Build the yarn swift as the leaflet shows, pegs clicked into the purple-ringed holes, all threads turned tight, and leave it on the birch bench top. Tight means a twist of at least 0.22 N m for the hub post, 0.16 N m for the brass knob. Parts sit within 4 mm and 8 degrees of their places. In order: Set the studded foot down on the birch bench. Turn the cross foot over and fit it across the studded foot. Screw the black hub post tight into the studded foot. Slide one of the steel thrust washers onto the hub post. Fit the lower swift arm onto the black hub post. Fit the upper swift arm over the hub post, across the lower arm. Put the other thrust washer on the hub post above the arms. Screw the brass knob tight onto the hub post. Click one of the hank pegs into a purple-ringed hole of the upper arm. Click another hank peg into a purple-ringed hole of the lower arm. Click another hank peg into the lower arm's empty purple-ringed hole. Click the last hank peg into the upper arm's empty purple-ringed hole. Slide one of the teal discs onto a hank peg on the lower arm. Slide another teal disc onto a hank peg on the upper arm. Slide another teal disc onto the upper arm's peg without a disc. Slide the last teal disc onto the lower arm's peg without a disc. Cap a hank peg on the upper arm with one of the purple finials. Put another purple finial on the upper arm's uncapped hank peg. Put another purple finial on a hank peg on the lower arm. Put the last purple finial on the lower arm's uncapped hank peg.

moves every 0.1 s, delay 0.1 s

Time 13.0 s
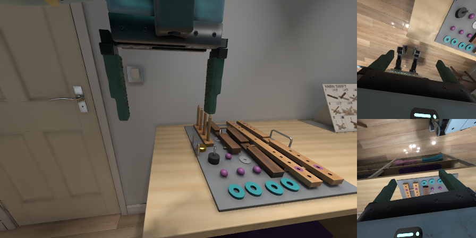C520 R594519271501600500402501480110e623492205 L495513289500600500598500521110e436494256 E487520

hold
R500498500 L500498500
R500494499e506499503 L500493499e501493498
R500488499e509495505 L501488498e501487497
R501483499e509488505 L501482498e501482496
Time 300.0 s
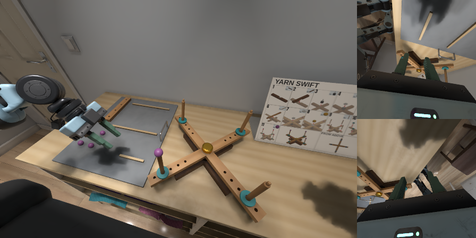C543 R611566270478597489546500411056e639539205 L442584312555583492514500599040e358540265 E514543

L451522521500478498500
L451522521500478498500e493515468
L452522521501479499500e495513473
L451522521501479499500e496509476
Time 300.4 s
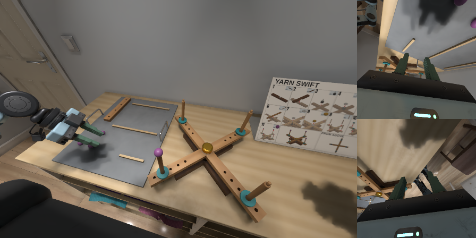C543 R611566269478597489546500411056e639539205 L421593321557581510481501598040e353546249 E514543

L454520520501480499500e498507482
L458519518501482499500
L469513513501486499500
L481508507500491500500
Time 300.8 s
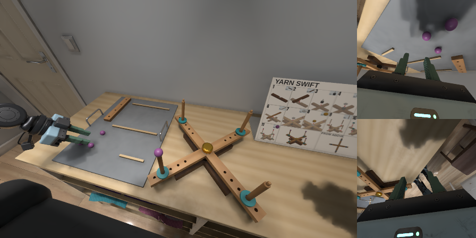C543 R611566269478597489546500411056e639539205 L401602330553580528453500588040e351550240 E514543

L492503504500496500500
L498501502
hold
hold
hold
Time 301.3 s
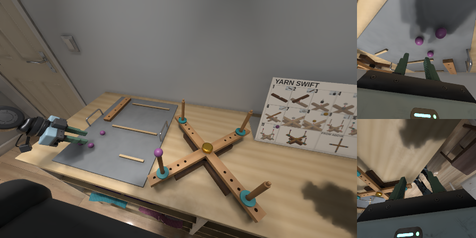C543 R611566269478597489546500411056e639539205 L399603331552580530450500587040e351550240 E514543

L501511500
L501522500
L500525501
L500522501
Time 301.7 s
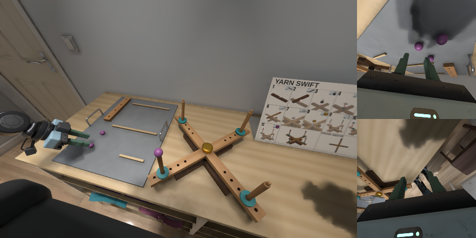C543 R611566269478597489546500411056e639539205 L399610331552580530450500587040e351550242 E514543

L501520500
L500517500
L499511500
L500504500500501500500
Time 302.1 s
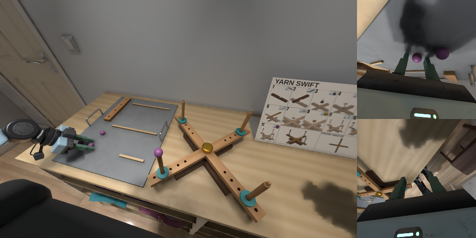C543 R611566269478597489546500411056e639539205 L399617331552580530450500587040e352549243 E514543

hold
hold
hold
L500502500500500500460
hold
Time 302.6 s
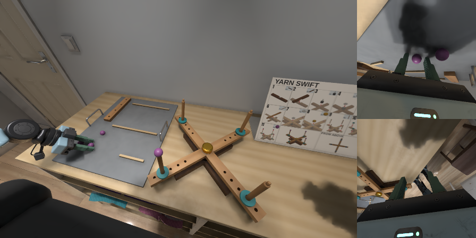C543 R611566270478597489546500411056e639539206 L399617331553580529451501587035e352549244 E514543

hold
hold
hold
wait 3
L507489501500501501500e500503498
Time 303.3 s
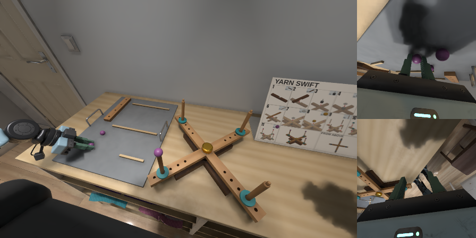C543 R611566270478597489546500411056e639539206 L399617331553580529451501587023e352549244 E514543

L517477501500502501500
L535475502500504500500
L551480503500507500500
L559482503500508500500
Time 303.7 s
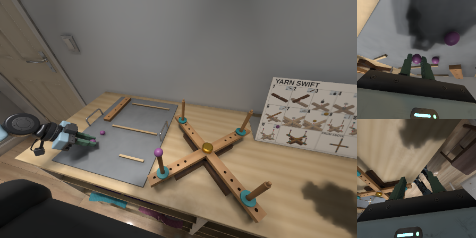C543 R611566269479597489546500411056e639539206 L410609331554580527455500589023e353548249 E514543

L558484503500508500500
L558484503500508499500
L558483503500508499500e514486540
L558483502500508500500e518482542
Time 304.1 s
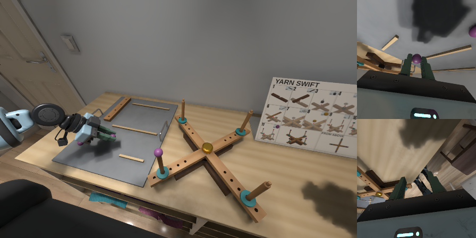C543 R611566269479597489546500411056e639539205 L432603332556580521465500594023e356544260 E514543

L558483502500508500500e522481543
L558484502500508500500e527481542
L557484503500508499500e531481541
L558482503501508499500
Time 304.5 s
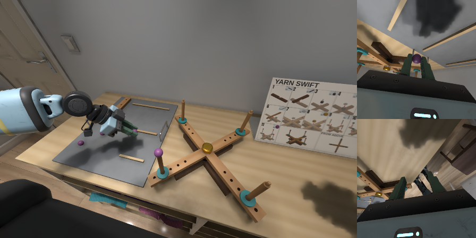C543 R611567270479597489546500411056e639539205 L460595333558580513478500597023e370534283 E514543

L558483503500508500500
L558483503500508500500
L558484502500508499500
L557484502501507499500e546486528
